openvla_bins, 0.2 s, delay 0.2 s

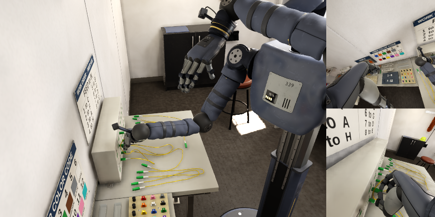R -184 180 1157, -40 76 51, -2 -57 82, 0, tips 17 36 106, 19 56 109, 7 45 63, -10 43 56, -22 41 51. L 103 -84 722, 5 85 53, 84 -32 44, 96, tips 15 12 123, 21 -106 124, 4 -106 125, -13 -107 122, -28 -104 102. Base. Camera 1787, -5 -85 -53

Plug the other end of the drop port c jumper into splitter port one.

125 128 128 128 128 128 0 128 128 128 128 128 128 128 128 128 128 128 128 128 128 128 128 128 128 128 128 128 255 128 128 128 128 128 128 128 128 128 128 128 128 128 128 128 128 128 128
